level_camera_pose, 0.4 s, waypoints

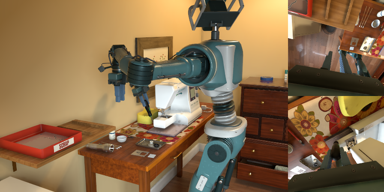R 5 439 1814, 32 95 2, 62 -23 75, 25. L -112 287 1286, 0 100 1, 48 0 88, 24. Base. Camera 1382, 0 21 98, 100 2 0
R501610704532595502562477575025 L472572571500600501548500588024 B500500500

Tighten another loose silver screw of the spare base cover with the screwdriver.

R502610704532595502594468495000 L472572572500600501548500588025
